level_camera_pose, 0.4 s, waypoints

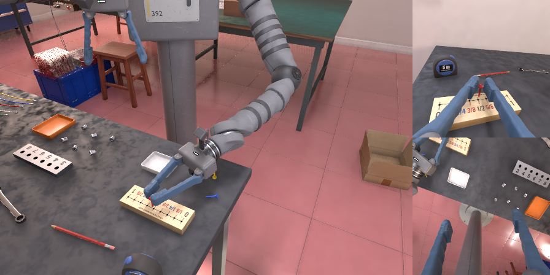R -232 275 697, 0 100 0, -100 0 -6, 124. L -122 498 435, -72 17 -68, -69 0 73, 11. Camera 562, 0 61 80, 100 0 0
R442569424500600500400500494124 L469625359428517432431500573011

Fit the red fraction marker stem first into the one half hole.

L470626359428516432431500573009
